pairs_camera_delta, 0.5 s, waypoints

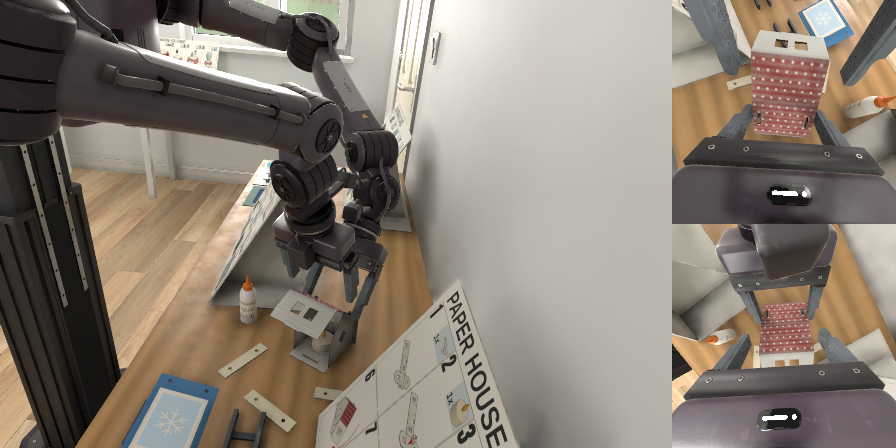R -23 90 664, 8 73 68, 86 30 -42, 98. L -8 134 722, -38 91 -15, -86 -29 42, 87. Base. Camera 1280, 8 -88 -46

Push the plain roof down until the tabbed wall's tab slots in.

R: position x=+0 y=+1 z=+0 rotation rx=+0.0 ry=+0.0 rz=-0.1 grip=-38 | L: position x=-2 y=+3 z=+2 rotation rx=+0.2 ry=+0.0 rz=+0.0 grip=-5 | base forward=+0 left=+0 turn_left=+0.0
